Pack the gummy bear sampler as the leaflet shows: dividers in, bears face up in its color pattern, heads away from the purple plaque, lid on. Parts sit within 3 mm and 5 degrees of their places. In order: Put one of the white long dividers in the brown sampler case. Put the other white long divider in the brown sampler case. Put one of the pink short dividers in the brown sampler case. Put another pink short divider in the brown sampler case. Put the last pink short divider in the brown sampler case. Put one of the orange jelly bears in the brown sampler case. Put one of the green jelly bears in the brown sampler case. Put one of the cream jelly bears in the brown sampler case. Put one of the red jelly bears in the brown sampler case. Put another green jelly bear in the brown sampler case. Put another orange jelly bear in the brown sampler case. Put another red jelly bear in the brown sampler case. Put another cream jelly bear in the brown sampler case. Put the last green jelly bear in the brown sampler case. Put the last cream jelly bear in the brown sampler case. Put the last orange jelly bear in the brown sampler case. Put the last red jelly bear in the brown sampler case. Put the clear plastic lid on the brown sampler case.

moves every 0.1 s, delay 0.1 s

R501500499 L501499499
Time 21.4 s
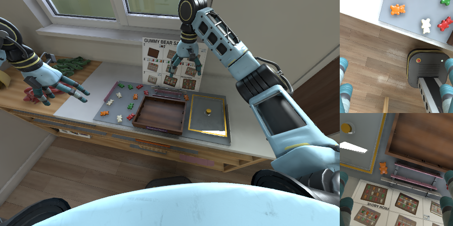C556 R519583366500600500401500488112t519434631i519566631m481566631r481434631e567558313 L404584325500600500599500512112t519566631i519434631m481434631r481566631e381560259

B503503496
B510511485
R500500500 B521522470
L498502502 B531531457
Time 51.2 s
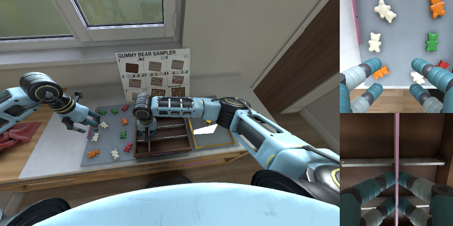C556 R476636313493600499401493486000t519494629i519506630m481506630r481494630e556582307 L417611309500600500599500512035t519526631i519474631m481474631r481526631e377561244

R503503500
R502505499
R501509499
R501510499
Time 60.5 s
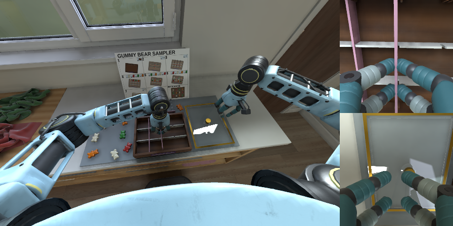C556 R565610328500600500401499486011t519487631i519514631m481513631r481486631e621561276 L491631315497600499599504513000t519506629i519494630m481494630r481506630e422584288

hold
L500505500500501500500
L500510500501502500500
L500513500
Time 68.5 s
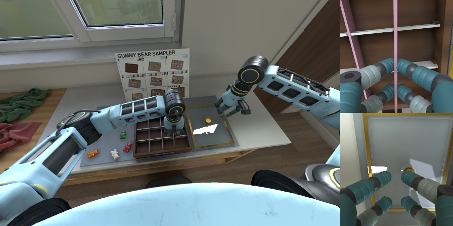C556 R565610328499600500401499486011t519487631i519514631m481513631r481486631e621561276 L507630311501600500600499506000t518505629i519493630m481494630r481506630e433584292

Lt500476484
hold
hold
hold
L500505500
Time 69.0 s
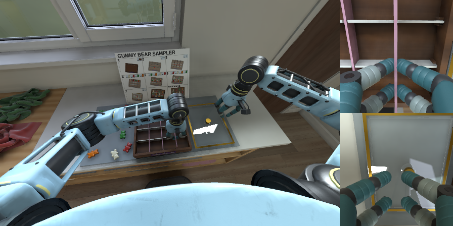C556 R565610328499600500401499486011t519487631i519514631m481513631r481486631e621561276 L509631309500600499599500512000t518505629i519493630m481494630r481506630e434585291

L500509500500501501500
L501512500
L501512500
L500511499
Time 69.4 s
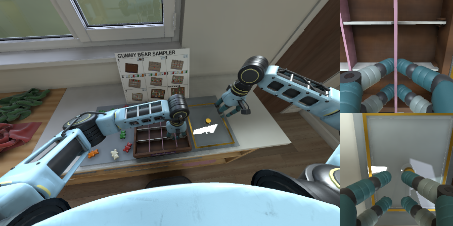C556 R565610328499600500401499486011t519487631i519514631m481513631r481486631e621561276 L509633309499600499599501512000t518505629i519493630m481494630r481506630e435585291

L499507499
L497504499
L496502499
L495502499
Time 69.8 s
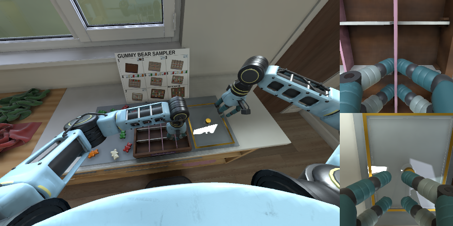C556 R565610328499600500401499486011t519487631i519514631m481514631r481486631e621561276 L509636309499600499599501512000t518505629i519493630m481494630r481506630e435586291

L495502499
L496503499
L499503499
L501504499
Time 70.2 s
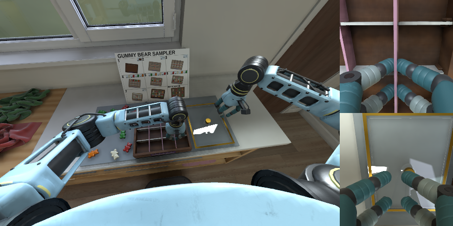C556 R565610328499600500401499486011t519487631i519514631m481513631r481486631e621561276 L508636309500600500599501511000t518505629i519493630m481494630r481506630e434586291

L502505499
L501507499t500477485i500539465m500539466r500464470
L500509499
L499513499
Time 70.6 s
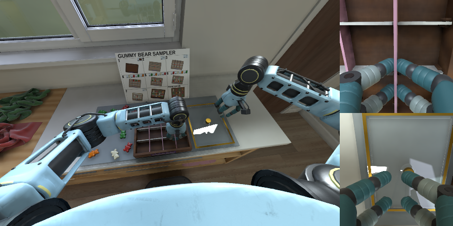C556 R565610328500600500401500486011t519487631i519514631m481513631r481486631e621561276 L509636310499600500599501512000t518505629i519493630m481494630r481505629e435586291

L499516499t500475483i500538468m500539468
R500500500 L499517499
hold
hold
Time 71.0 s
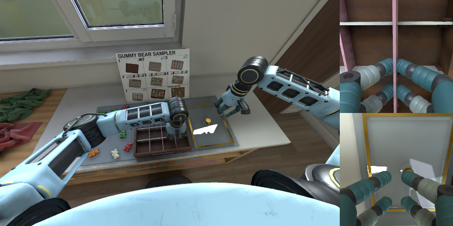C555 R565611328500600500401500486011t519487631i519514631m481513631r481486631e621561277 L509637310499600500599501511000t518504628i519493630m481493630r481505629e435586292

hold
Lt500478486m500541466r500467473
Lt500481488i500542466r500469476
L500511499
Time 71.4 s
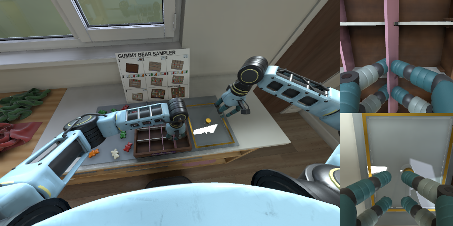C556 R565610328500600500401500486011t519487631i519514631m481514631r481486631e622561277 L509638310499600500599501512000t518500625i519490631m481490632r481501625e435587291

L500506499
L500500499
L500494499
L500488499
L500483499
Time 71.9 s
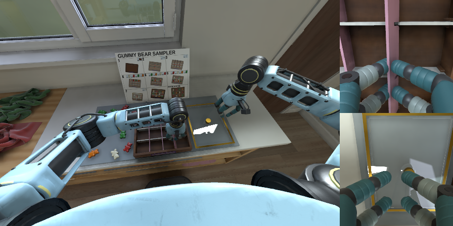C556 R565610328499600500401499486011t519487631i519514631m481513631r481486631e621561276 L508637310499600499599501512000t518501625i519490631m481490632r481501626e435586291

L499481498
L499486498
L499492499
hold
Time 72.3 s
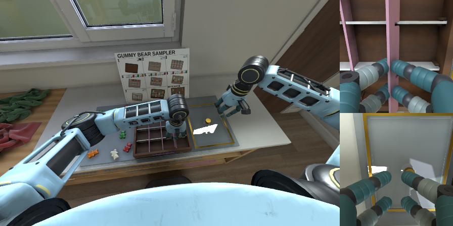C556 R565610328499600500401499486011t519487631i519514631m481513631r481486631e621560276 L508633309499600499599501512000t518501626i519490631m481490632r481501626e434584291

hold
hold
hold
L500494500500500502500
L501490501499500505500
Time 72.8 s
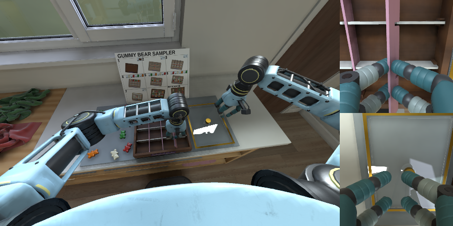C556 R565610328499600500401499486011t519487631i519514631m481513631r481486631e621560276 L508631309499600499599501512000t518501626i519490631m481490632r481501626e435584292

L503491503497499511500e524481511
L505496504496499516500e534475513
L505503505496499517500e535475511
L503508504498499513500e528483507
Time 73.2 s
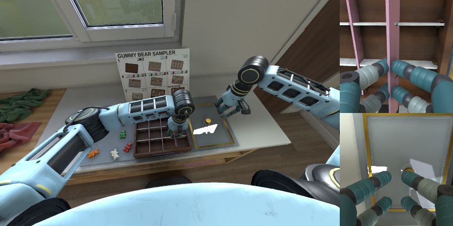C556 R565610328500600500401500486011t519487631i519514631m481513631r481486631e621561276 L509629310490599497599510512000t518501626i519490631m481490632r481501626e440580294

L501508502499499508500e517490503
hold
hold
hold
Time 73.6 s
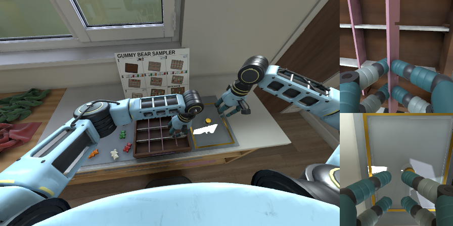C556 R565610328499600500401499486011t519487631i519514631m481514631r481486631e621561276 L509632311478597494597523512000t518501626i519490631m481490632r481501626e447575296

hold
L500494499500500502500
L500490498500501505500e510489503
L500492496499501512500e523482503
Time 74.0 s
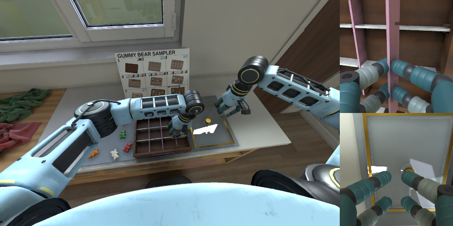C556 R565610328499600500401499486011t519487631i519514631m481513631r481486631e621561276 L510631311477597494596524512000t518501626i519490631m481490632r481501626e448575296

L500498494499501517500e533481501
L500506495499500517500e533485498
L500510496500500512500e525492497
L499509498500500507500e515497497
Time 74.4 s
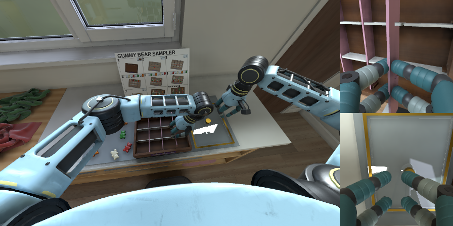C556 R565610328500600500401499486011t519487631i519514631m481513631r481486631e621561276 L510631310462592493591539511000t518501626i519490631m481490632r481501626e455570297

Le509497499
L498502499
hold
hold
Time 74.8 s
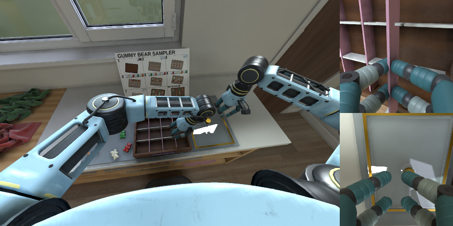C556 R565610328500600500401499486011t519487631i519514631m481514631r481486631e621561276 L509633310458590493590543511000t518501625i519490631m481490632r481501626e459569296

hold
L499504497
L498509497501500499500
L497513497
L497513498
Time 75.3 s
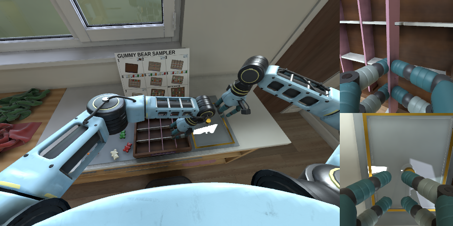C556 R565610328499600500401499486011t519487631i519514631m481513631r481486631e621561276 L509634310458590493590543511000t518501625i519490631m481490632r481501626e459569296

L498510498
L499507499
L500504499
L502503499
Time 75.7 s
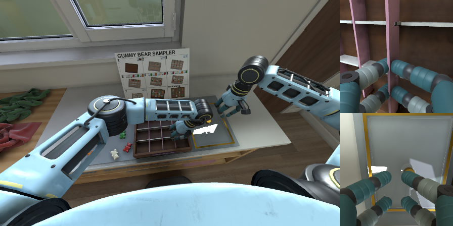C556 R565610328499600500401499486011t519487631i519514631m481513631r481486631e621561276 L509637309458591494590542512000t518501625i519490631m481490632r481501626e459571296

L503503499
L504503499
L502503499
L499502499
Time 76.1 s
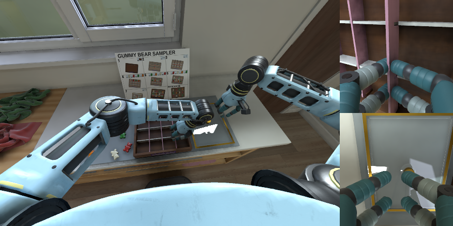C556 R565610328500600500401499486011t519487631i519514631m481513631r481486631e621561276 L510638310458591494590542512000t518500625i519490632m481490632r481500626e460571295

L497501498
L496501498
L497503499
L499505499
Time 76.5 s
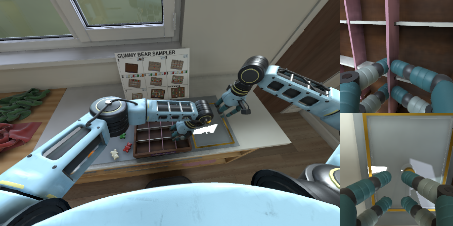C556 R565610328499600500401499486011t519487631i519514631m481513631r481486631e621560276 L509639309458591494590542512000t518500625i519490632m481490632r481500626e459571295

L499508499
L500509499
L500508499
hold
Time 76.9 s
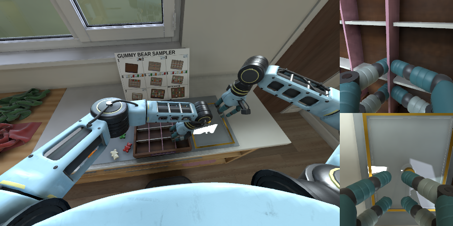C556 R565610328499600500401499486011t519487631i519514631m481513631r481486631e621561276 L509641309458591494590542511000t518500625i519490632m481490632r481500626e460572295

L499502499
hold
hold
L498501499500500497500t500490495i500525487m500525486r500483490
L496500499501500493500t500501500i500501500m500501500r500501500
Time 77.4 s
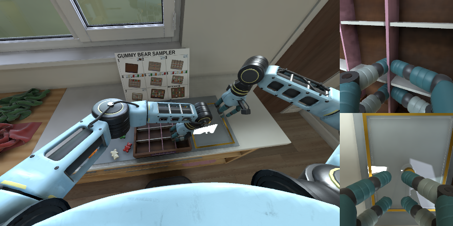C556 R565610328499600500401499486011t519487631i519514631m481513631r481486631e621561276 L509642309458591494590542512000t518500625i519490632m481490632r481500626e460573295

L495500499501500488500t500502500i500498500m500498500r500502500
L494500498502500486500t500503500i500497499m500497499r500503500
L494500498501500489500t500502500r500502500
L495498499501500493500
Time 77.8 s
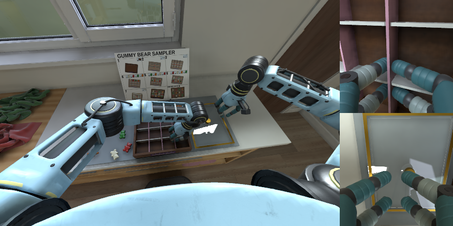C556 R565610328499600500401499486011t519487631i519514631m481513631r481486631e621561276 L509642309467594495594533512000t518502625i519487632m481487633r481503626e454572296

L496490499
L495481500t500501500i500499500m500499500r500501500
L485470504500498498500
L472465510501496497500t500501499i500498500m500498500
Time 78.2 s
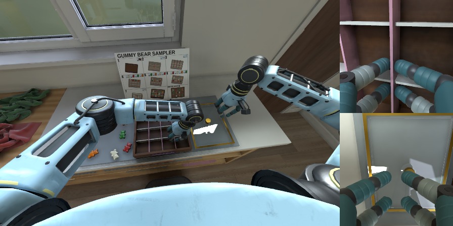C556 R565610328499600500401499486011t519487631i519514631m481513631r481486631e621561276 L508640309473596496595527512004t518505626i519486631m481486632r481506627e449571297

L453472519501494496500t500500499i500498500m500497500r500500499
L438483525502492494500t500504502i500497500m500496500r500504502
L428492530502491494500t500507504i500498500m500498500r500508503
L424497531502490493500t500510505i500498500m500498500r500510504
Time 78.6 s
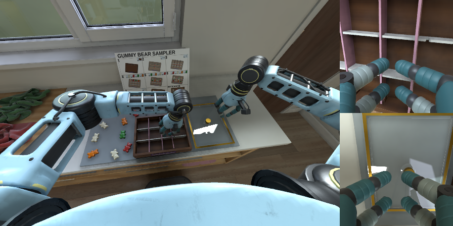C556 R565610328499600500401499486011t519487631i519514631m481513631r481486631e621561276 L497631314477597496596523518007t518507626i519484631m481483632r481507627e436567298

L423498531503490493500t500508503m500499499r500508503
L422499531503490493500t500507502i500498500m500498499r500507502
L422499531504490494500r500505501
L422499531504490494500t500504501i500497500m500497500r500505501
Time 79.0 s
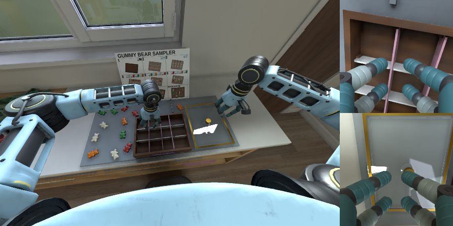C556 R565610328499600500401499486011t519487631i519514631m481513631r481486631e621560276 L474630324486599497595514528019t518517630i519482631m481481631r481516630e414565292

L422499532504491494500t500503500m500498500
L423500531504491494500t500503500i500498500m500498500r500503500
L428504529504491494500
L435509526504492495500
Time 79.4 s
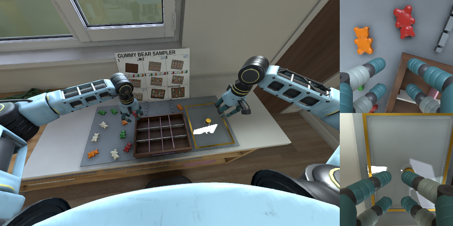C556 R565610328499600500401499486011t519487631i519514631m481513631r481486631e622560276 L450630335494600499592506538026t518521631i519479631m481479631r481521631e399563283

L452514519504494497500
L469518512
L484515505
L493509502501499500500
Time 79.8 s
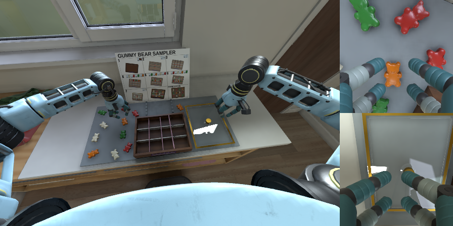C556 R565610328500600500401499486011t519487631i519514631m481513631r481486631e622560276 L433634342498600502589501545027t518522631i519478631m481478631r481522631e394564277

hold
hold
hold
R489502497
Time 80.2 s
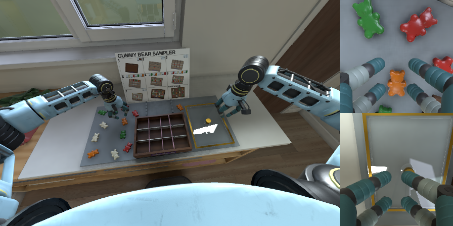C556 R565610328500600500401499486011t519487631i519514631m481513631r481486631e622560276 L431636343498600503589500546027t518522631i519478631m481478631r481522631e393565277

R477506495
R457511491e483513526
R441516489
R427519486
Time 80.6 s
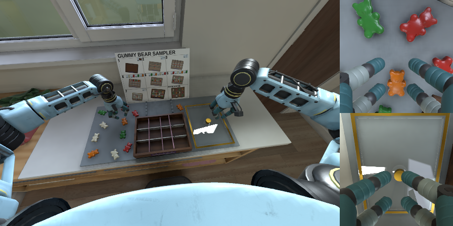C556 R557613326500600500401500486011t519487631i519514631m481513631r481486631e619562279 L431636343498600503589500546027t518522631i519478631m481478631r481522631e393565277

R419521485t500499500m500501500
R415521483
R414522483r500499500
R417521483
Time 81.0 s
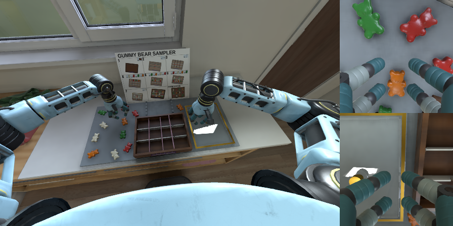C556 R536618323500600499401500486012t519486631i519514631m481514631r481486631e606571293 L432636343498600503589500546027t518522631i519478631m481478631r481522631e393565277

R423520484501499501500
R437516486
R452512489
R471507493
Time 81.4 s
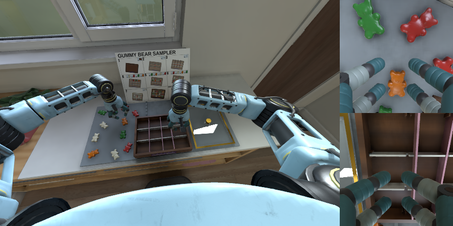C556 R510626317501600500401501485012t519486631i519514631m481514631r481486631e586579303 L432636342498600503589500546027t518522631i519478631m481478631r481522631e394565277

hold
R495501498
Re498496502
hold
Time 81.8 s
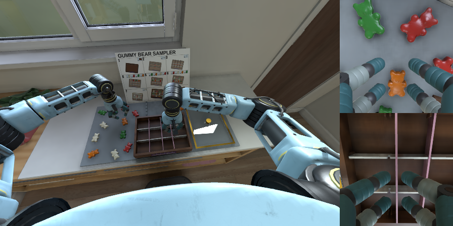C556 R504627316500600500401500485012t519486631i519514631m481514631r481485631e580581305 L432636342498600503589500546027t518522631i519478631m481478631r481522631e394565277

hold
hold
R501506500
R501512500
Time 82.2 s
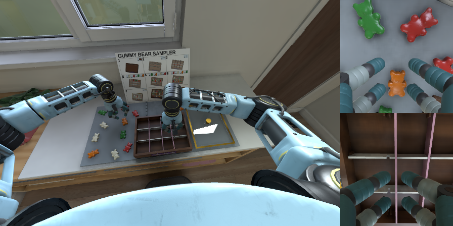C556 R504627316500600500401500485012t519486631i519514631m481514631r481485631e580580305 L432637342498600503589500546027t518522631i519478631m481478631r481522631e394565277

R501518499
R501521499500500499500
R501521499
R500519499
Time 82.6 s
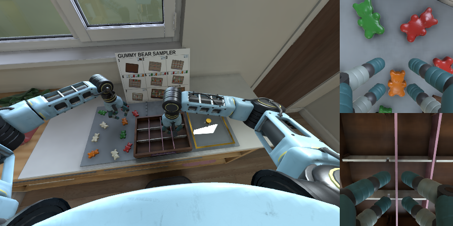C556 R504633317500600500401500485012t519486631i519514631m481514631r481485631e580581304 L432637342498600503589500546027t518522631i519478631m481478631r481522631e394565277

R500513499
R501507499
R501503499
Rt500504500i500495500m500495500r500505500
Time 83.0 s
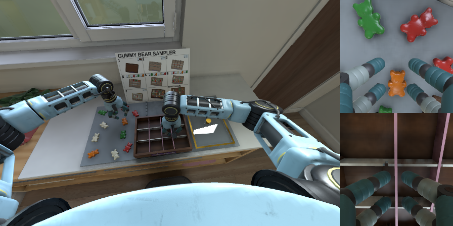C556 R504637317501600500401501485012t519486631i519514631m481514631r481485631e579583304 L432637342498600503589500546027t518522631i519478631m481478631r481522631e394565277

hold
Rt500504500i500495500m500495500r500505500
Rt500504500i500495500m500495500r500505500
Rt500504500i500495500m500495500r500505500
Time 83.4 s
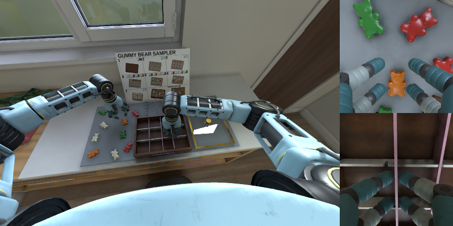C556 R504637317501600500401501485003t519490631i519509631m481510631r481490631e580583304 L432637342498600503589500546027t518522631i519478631m481478631r481522631e394565277

Rt500504500m500495500r500505500
Rt500505498i500491496m500491496r500509496
Rt500516491i500474484m500474484r500525484
Rt500525483i500462469m500462469r500537470
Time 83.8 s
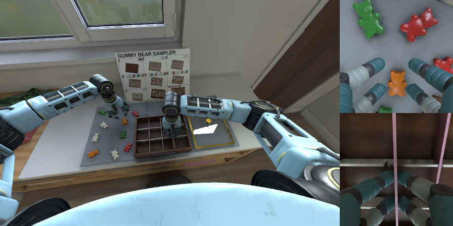C556 R504637317501600500401501485000t519492631i519507632m481507632r481493631e580583304 L432637342498600503589500546027t518522631i519478631m481478631r481522631e394565277

Rt500527481i500461466m500461466r500539467
R500498499t500525482
R501490499
R502483499500500501500t499525483
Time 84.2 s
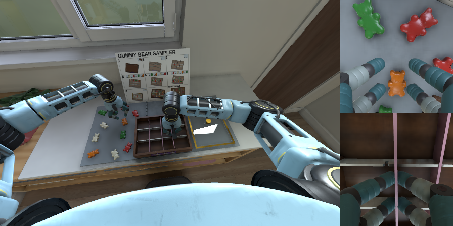C556 R504637317501600500401501485000t519494629i519506631m481506631r481494630e580583304 L432637342498600503589500546027t518522631i519478631m481478631r481522631e394565277

R508481500500501502500
R513484501499502504500
R513490501
hold
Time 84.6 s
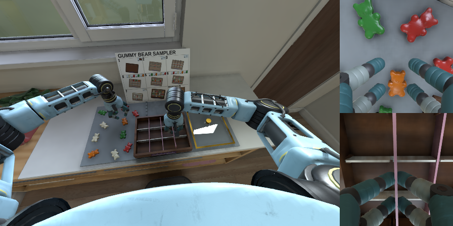C556 R507632317498600500401498486000t518494629i519506630m481506631r481494630e582582304 L432637342498600503589500546027t518522631i519478631m481478631r481522631e394565277

hold
hold
hold
R501505499501501500500
